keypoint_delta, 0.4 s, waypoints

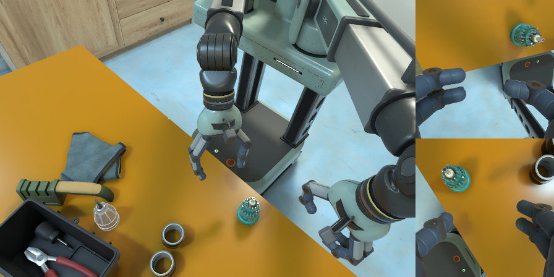R 52 495 321, 9 93 -35, -96 -1 -28, 75, tips 0 -47 146, 12 45 147, -12 45 147. L 224 464 181, -10 98 16, -51 -19 84, 40, tips 0 29 130, 12 -28 131, -12 -28 131. Camera 629, 4 78 63, 100 -5 0

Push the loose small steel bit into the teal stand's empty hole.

R386457603458495438448496541t500500500i500501500m500500500 L422533583500500501500500501t500500500i500500500m500500500
